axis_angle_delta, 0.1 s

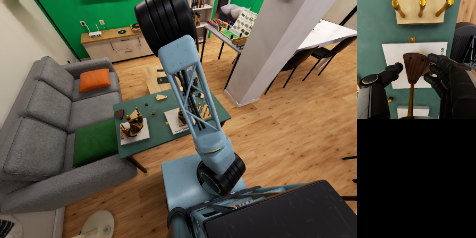R 572 -36 876, -1 -1 -100, -100 -4 1, 68, tips 0 -46 175, 30 35 178, 0 45 179, -30 32 177. Base. Camera 9 185 1639, 54 -14 -83, -25 -97 0

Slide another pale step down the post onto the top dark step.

position: 0.0 0.0 1.0; rotation: -0.28 0.95 0.17 0.1; gripper: 6.5; thumb: 0.0 0.1 0.0; index: 0.0 0.6 0.0; middle: 0.0 -0.1 0.0; ring: 0.0 0.8 0.1
base: 0.0 0.0 0.0
